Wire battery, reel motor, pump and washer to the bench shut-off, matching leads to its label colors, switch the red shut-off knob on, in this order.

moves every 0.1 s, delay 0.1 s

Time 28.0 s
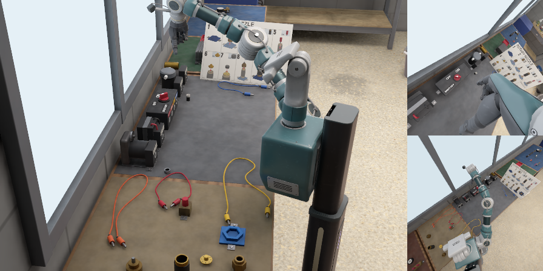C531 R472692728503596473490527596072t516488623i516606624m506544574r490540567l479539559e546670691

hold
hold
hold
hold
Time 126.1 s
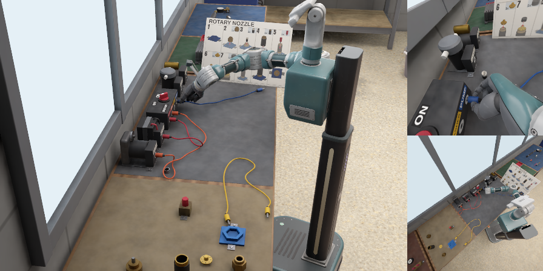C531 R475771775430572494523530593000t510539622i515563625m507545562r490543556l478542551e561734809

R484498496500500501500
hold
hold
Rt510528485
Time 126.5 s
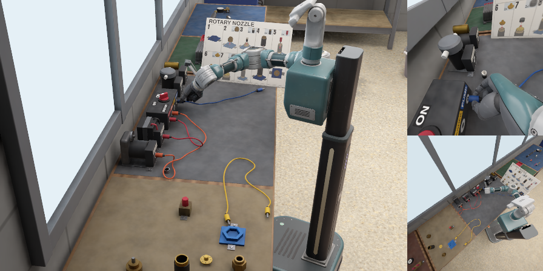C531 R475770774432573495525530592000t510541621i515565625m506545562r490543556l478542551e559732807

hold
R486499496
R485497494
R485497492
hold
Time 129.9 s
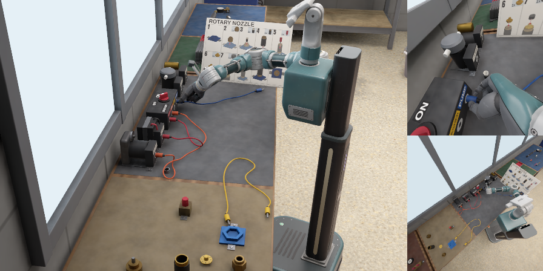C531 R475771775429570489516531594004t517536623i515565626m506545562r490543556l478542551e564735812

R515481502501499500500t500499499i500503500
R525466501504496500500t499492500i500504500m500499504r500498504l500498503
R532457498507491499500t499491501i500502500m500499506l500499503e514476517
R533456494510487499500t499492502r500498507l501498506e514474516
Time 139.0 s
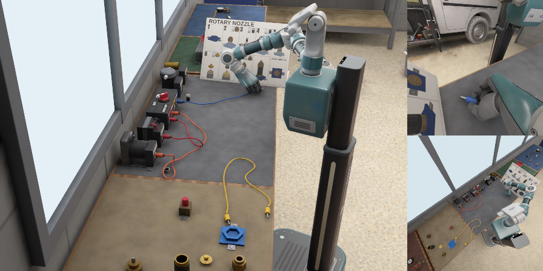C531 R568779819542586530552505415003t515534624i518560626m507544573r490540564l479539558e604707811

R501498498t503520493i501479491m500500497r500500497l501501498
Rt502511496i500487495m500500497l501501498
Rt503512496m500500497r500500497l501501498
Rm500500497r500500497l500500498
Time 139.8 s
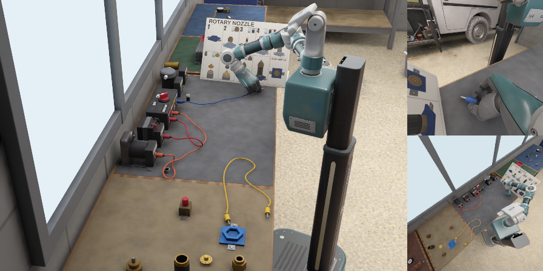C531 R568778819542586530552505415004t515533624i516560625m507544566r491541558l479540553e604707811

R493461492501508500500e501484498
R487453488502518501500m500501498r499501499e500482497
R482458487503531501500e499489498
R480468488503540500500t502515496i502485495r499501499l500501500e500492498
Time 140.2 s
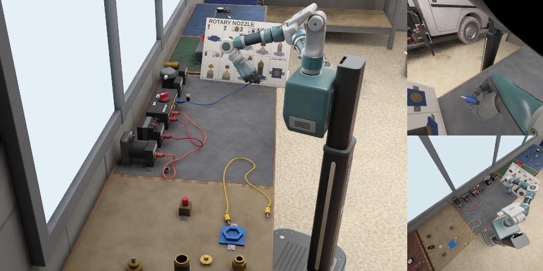C531 R564763816545586525538507408004t515533624i516560625m507545563r490542556l479541551e605701811

R479479489503545500500r500501499e502497500
R477484489503546500500t503518494i503482493e507499501
R475489490503547499500t503521492i504479491e511503502
R473494491504547499500t503523491i504476490e516507503
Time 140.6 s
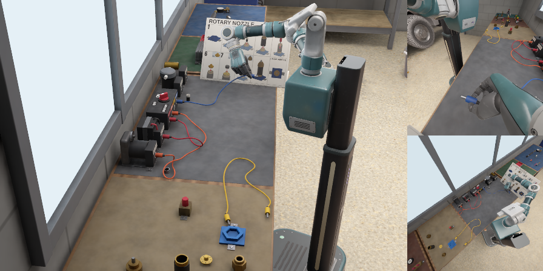C531 R555754811552585497478510403004t516534624i516560626m507545563r490543556l478542551e607699810

R472499493504547498500t503526489i505474488e519512504
R472503494503547498500t504528488i504471486e523515504
R472506496503547498500i501471485e523511503
R472507496503547498500t507528488i504471486e525504501
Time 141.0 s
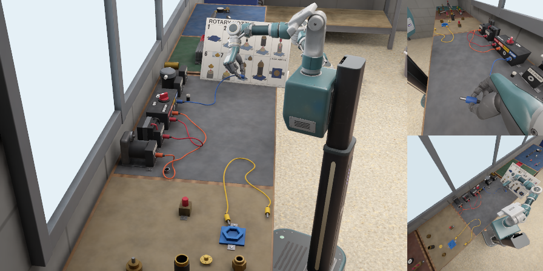C531 R544754808544584468425515436003t514535624i516560625m507545563r490543556l478542551e613702812

R473508497502547498500
R473509497502547497500
R474511499501547497500
R474511499501547497500
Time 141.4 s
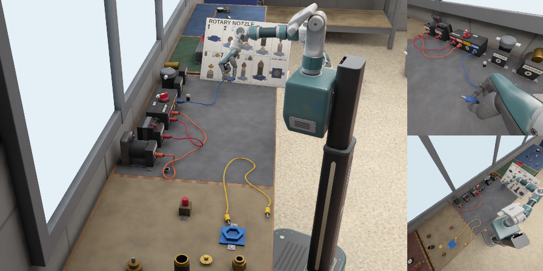C531 R532757806521584449402520494003t517534624i516559625m507545563r490543556l478542551e623704812

R475511499501546497500
R476510499501544498500
R477511499500541498500
R479511499499539498500e491495500
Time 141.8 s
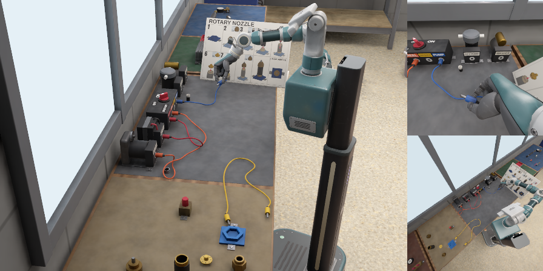C531 R522761807494583445414524545003t517534624i516559625m507545563r490543556l478542551e627703812

R479510499498538498500t502528487e486503502
R479510500498539499500e482510503
R478510500498540499500t502526489i505474488e475512503
R474511500498542499500t501521492i504478491
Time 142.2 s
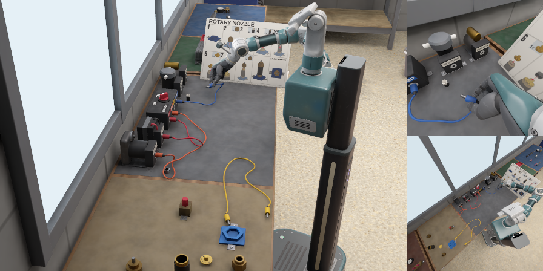C531 R511766807466582455455528585003t517535624i516560625m507545563r490543556l478542551e622703812

R468511501498542500500t501518494i504481493
R462511502499533500500t501521492i503477490
R460508504499520500500t503520492i499478490
R467505504499509500500t505517494i498481492e462499491
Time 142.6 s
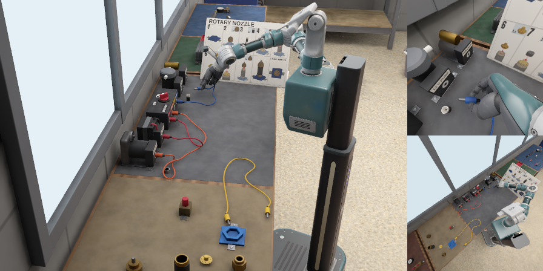C531 R497770809449582474500530595002t514535624i522559626m507545563r490543556l478542551e604704811

R478502503t507513496i496484494
R490499501t509512496i497486494
Ri500487495
Rt500514496i502485495
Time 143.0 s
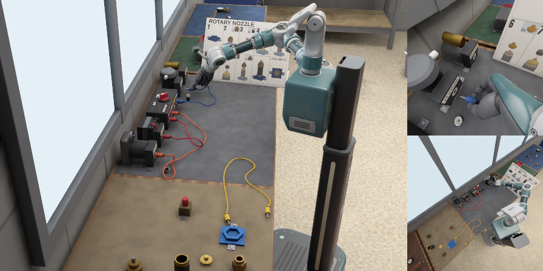C531 R489771810448582476504531595004t518533624i516559625m507545563r490543556l478542551e593704808

hold
hold
hold
hold
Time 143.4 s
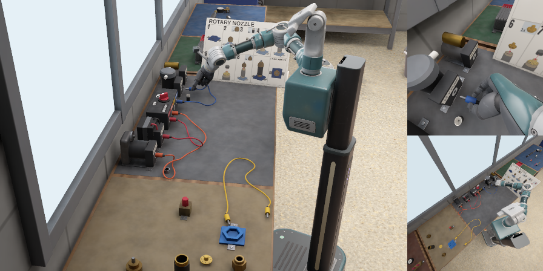C531 R489771810447581476504531595004t516533624i517560626m507545563r490543556l478542551e593704808

hold
R496499499500505499500
R492499500500510499500
R489499499500508499500
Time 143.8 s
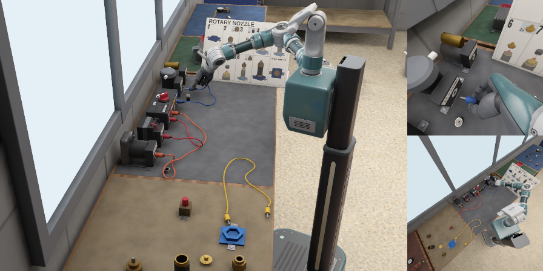C531 R488771810447582478508531595004t515533624i517560626m507545563r490543556l478542551e592704808

R492499500
R494498500
R494498500
R493498498
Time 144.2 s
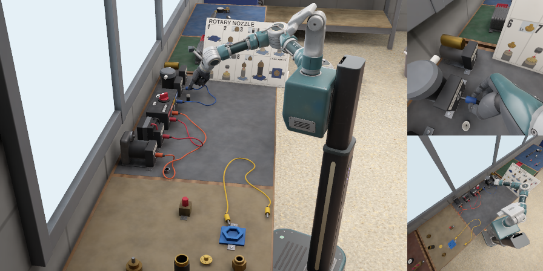C531 R484771811447582480513531594004t515533624i517560626m507545563r490543556l478542551e587704806

R493498498500501500500
Rt501516495i501483494
Rt501519493i502480492
Rt502522492i503478491
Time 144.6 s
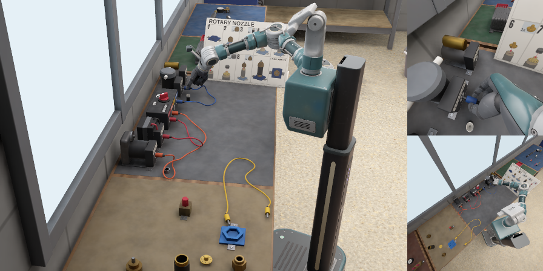C531 R483771811447582481515532594004t515534624i515560626m507545563r490543556l478542551e585704805

Rt503524491i505475489
Rt503527489i505472487
R498499498t505536482i508463479
R496498498t505538480i508462477
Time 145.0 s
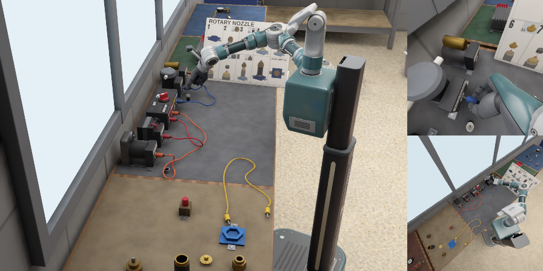C531 R483771811447582481515532594003t515535624i516560626m507545563r490543556l478542551e585704805

R494498498501500500500i508461477
R493498498
R493499498500500500500
R492499497
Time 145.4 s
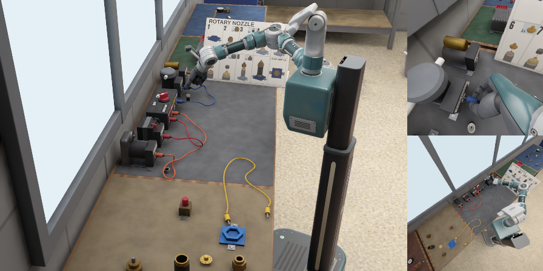C531 R481770811447583482515531594002t514536624i515560626m507545563r490543556l478542551e583704804

R493498497500501500500
R493498497
R492498496
R490498496500500501500
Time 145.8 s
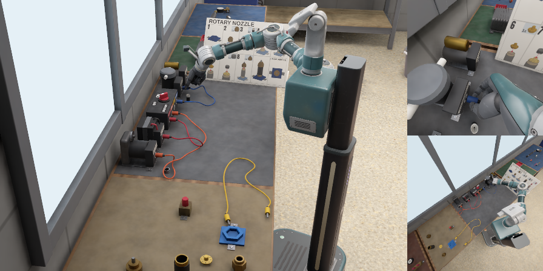C531 R480770811447583482517531594001t512537623i515561626m507545563r490543556l478542551e581704803

R490498496t509535482
R491498496500500501500t508535481
hold
hold
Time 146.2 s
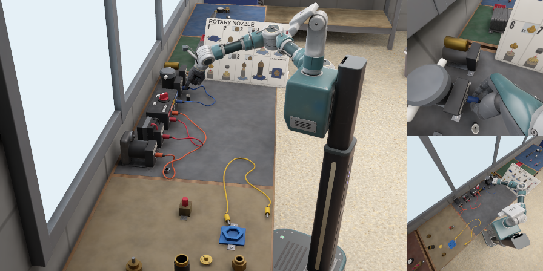C531 R480770811448584483519531593001t511538623i515562626m507545563r490543556l478542551e580704803

R490499495500500501500
R489499494
R488499494
R489499494500499502500
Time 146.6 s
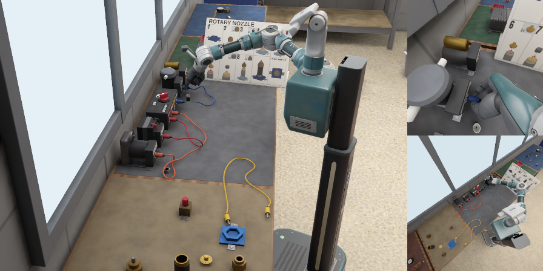C531 R479770811448584484521531593000t510539622i515563626m507545563r490543556l478542551e579704802

hold
R490499495
hold
R489498495
R488498493500499501500
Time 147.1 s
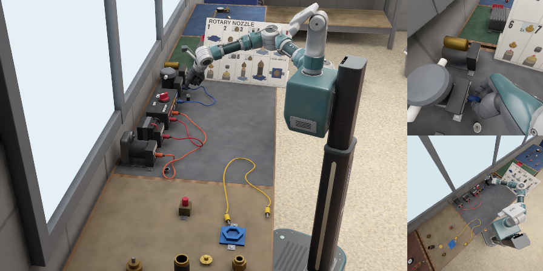C531 R479770811448584484521531593000t510540622i515564626m507545563r490543556l478542551e578704802

R486497492500500501500
R486497492
hold
hold
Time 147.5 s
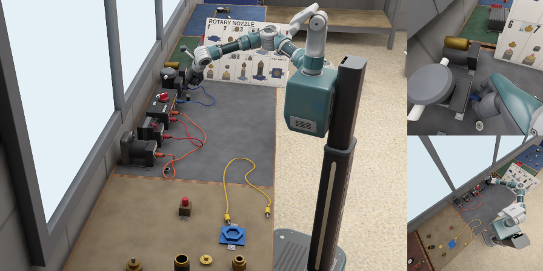C531 R478770810448584485523530592000t511543621i514567627m507545563r490543556l478542551e577704801

Rt509528485
hold
R494498497500496503500e502497501
R498500500500495503500e508498504
R503501502500494503500
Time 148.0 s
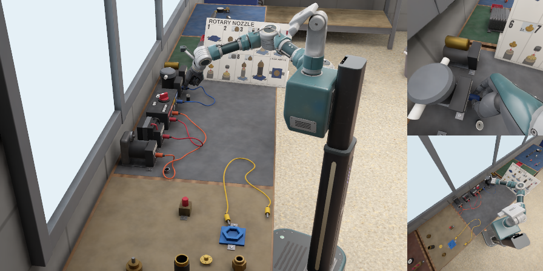C531 R478770810448584485522531593000t512544621i514568627m507545563r490543556l478542551e577704801

R506502504500494503500
R506502504500495502500
R504501502500497501500t505531482
hold
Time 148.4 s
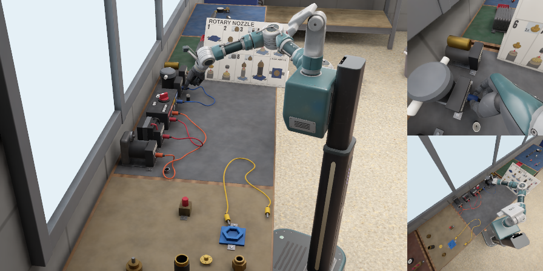C531 R479771810447582481515531594000t515541623i515565626m507545563r490543556l478542551e581704803

R502501501i509457477
hold
Rt503524488i506468487
R502501501t500508497i501490498
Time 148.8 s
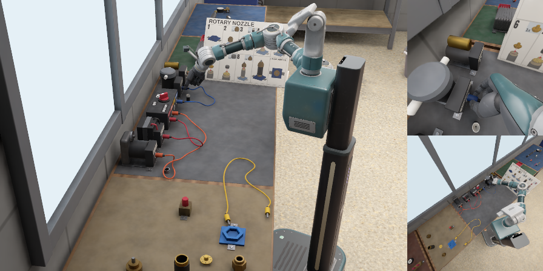C531 R479771810446582481514531594000t515540623i515565626m507545563r490543556l478542551e582704804

Rt500501500i500501500
Rt500500499i500503500
R503498501i500503500
R509490502t500500499i500503500
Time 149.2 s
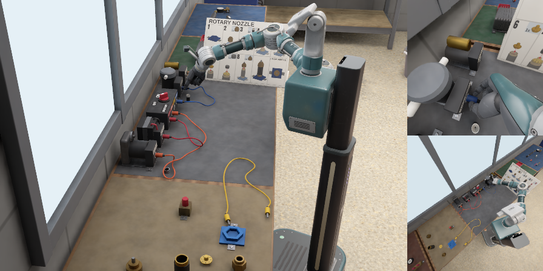C531 R479771811446582481514531594004t515536623i515566626m507545563r490543556l478542551e582704804

R517479503501500501500t499494500i499506500m500500502r500499502l500499501
R527464501505497505500t499490500i500504499m500499506r500499504l501498503
R534457497509494509500t500490501i500501499l501498506e547486513
R535458493511491513500i500498499m499500506r500499506l500499504e553489512
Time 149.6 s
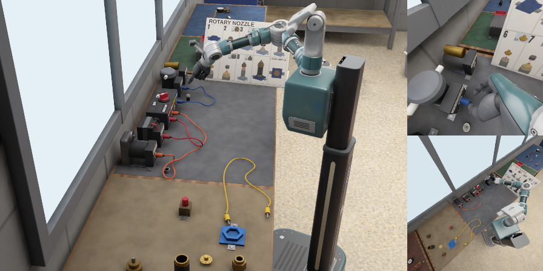C531 R487761812444581483511528595013t514529623i515571626m507544566r490542558l478540553e590701807

R531466490511491514500i500498500m499500506l500499503
R523476489508493510500t500499501m500500502r500500503l500500502
R514485491504496506500m500500502r500500502
R506492495m500500502r500500502l500500502
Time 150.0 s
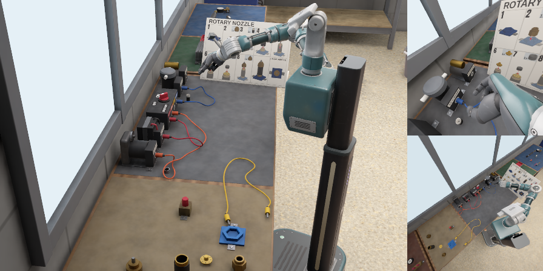C531 R498748809433573486497516599016t515525624i515569626m506544572r490541563l478539557e609699811

R502497497
Rr500500502
Rm500500501r500499501l501500501
hold
B499499503
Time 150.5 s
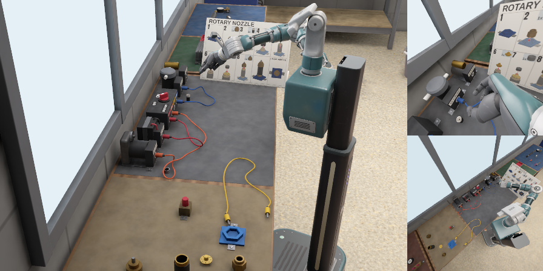C531 R499747809432572486496516599016t515525625i515569626m506543574r490541566l478539559e611699811

B496497512
B491493526
B486489540
B481485552
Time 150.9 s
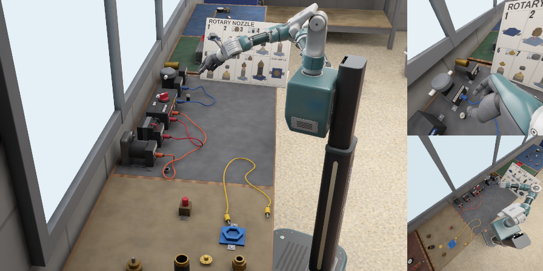C531 R496747804433572483492516598016t515525625i515569626m506543574r490540566l479539559e610699811

B478483562
B475481571
B474479578
B473477582
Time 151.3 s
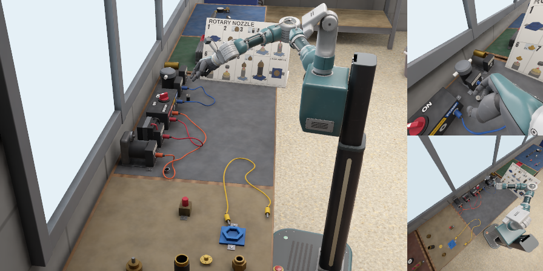C531 R488747784437572471475516595016t515525625i515569626m506543574r490540566l479539559e599699811

B472476584
B472477583
B473478580
B475479575
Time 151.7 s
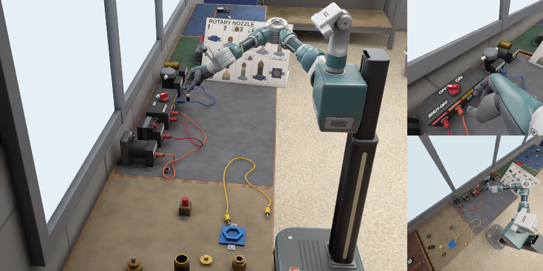C531 R482747756445572458454516587016t515525625i515569626m506543574r490540566l479539559e584699808

B477481568
B480484559
B483487548
B487491536
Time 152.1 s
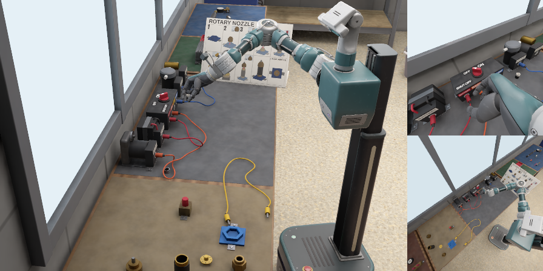C531 R483747733454572448438516577016t515525625i515569626m506543574r490540566l479539559e573699803

B492494522
hold
hold
hold
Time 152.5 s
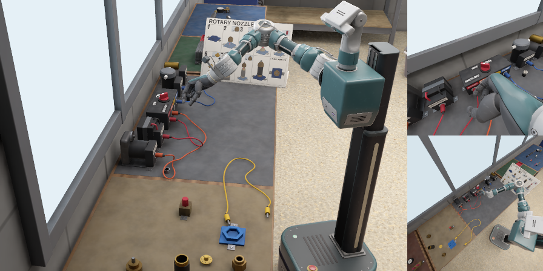C531 R484747727457572446434516574016t515525625i515569626m506543574r490540566l479539559e569699800

hold
hold
hold
hold
R504501488500499500500
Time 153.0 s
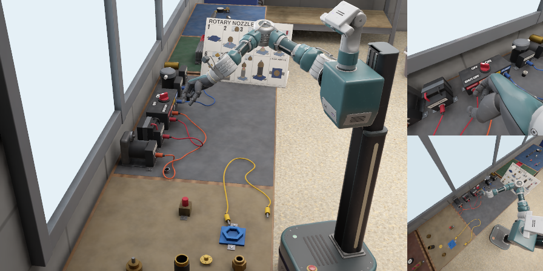C531 R484747727457572446434516574016t515525625i515569626m506543574r490540566l479539559e569699801

R507503474500497500500
R512505456501493501500
R514505444502489502500e479494474
R517506436502486502500e477494470
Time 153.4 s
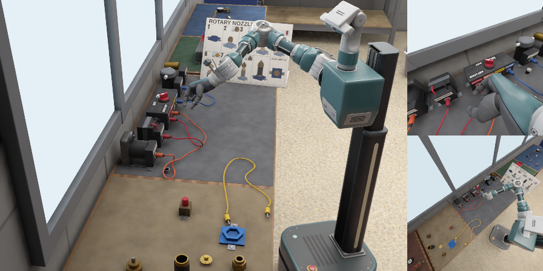C531 R486748718459572444431516571016t515525625i515569626m506543574r490540566l479539559e565699797

R517505433501484502500e477496467
R518505433501484502500e477500464
R517505434501485502500e478499461
R518505433501486502500e479499458
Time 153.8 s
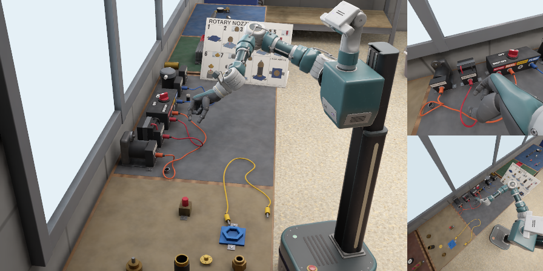C531 R493751692469573439418512556016t515525625i515569626m506543574r490540566l479539559e556697783

R518505432501486502500e480502455
R517505433501486502500e482504453
R517505433501486502500e485503453
R517506433500486502500e488504451
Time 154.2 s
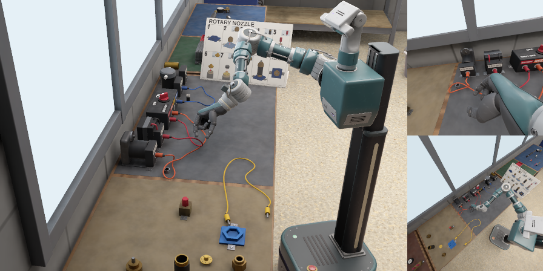C531 R500753665479573435408509539016t515525625i515569626m506543574r490540566l479539559e548697765

R518506433500486502500e491505450
R517507433500486503500e493509450
R517507433500486503500e496509449
R517509433500486503500e498513448
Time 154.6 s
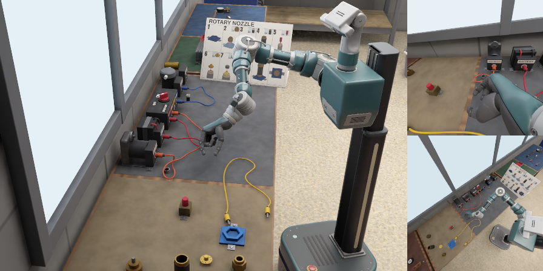C531 R507756639490573432402506521016t515525625i515569626m506543574r490540566l479539559e545698745

R517510433500485502500e502513449
R516512434500484503500e505515449
R515514435500483503500e507524452
R514515441500486503500e507540457
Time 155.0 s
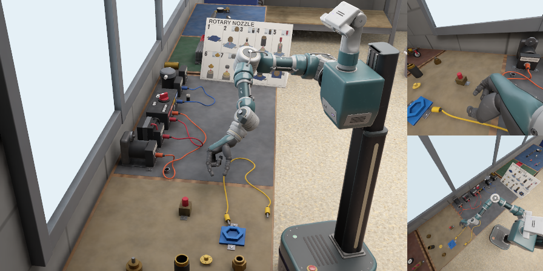C531 R514760612502573432400503500016t515525625i515569626m506543574r490540566l479539559e545703724

R512517450499490502500
R508516466499495501500e509542475
R504513479e508535485
R501508492e504524492
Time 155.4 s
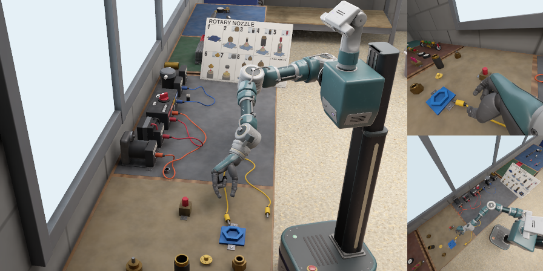C531 R520766591511573433401500484016t515525625i515569626m506543574r490540566l479539559e549717709

hold
R500499501
hold
hold
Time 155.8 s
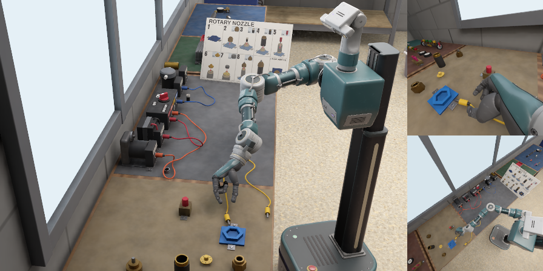C531 R520769589511573433401500485016t515525625i515569626m506543574r490540566l479539559e550723707

hold
hold
R500500502
hold
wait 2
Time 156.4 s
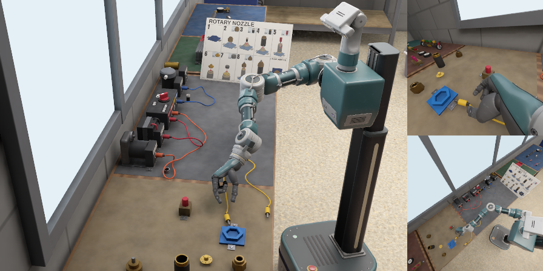C531 R519769590510573433401500485016t515525625i515569626m506543574r490540566l479539559e550723708

R501501494e504509494
R501502487e508516488
R502506482e511518481
R502509481e513519479
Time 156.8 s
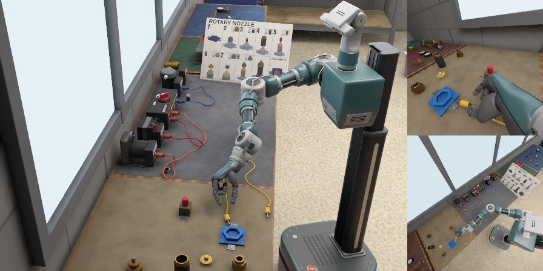C531 R519769586511573433401500485016t515525625i515569626m506543574r490540566l479539559e551726706

R502513484
R501516489
R501516494
R501514497
